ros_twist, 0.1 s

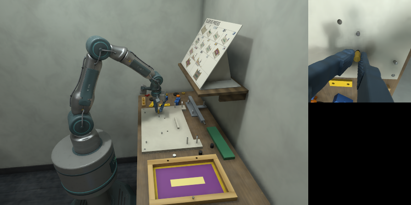R 472 220 846, 2 14 -99, -96 27 2, 13. Base. Camera 404 -854 1491, 4 88 -48, 100 -7 -6

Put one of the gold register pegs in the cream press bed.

twist: {linear: {x: -0.002, y: 0.000, z: -0.018}, angular: {x: 0.00, y: 0.00, z: 0.00}}
gripper: {position: 0.010}
cmd_vel: {linear: {x: 0.000, y: 0.000}, angular: {z: 0.00}}
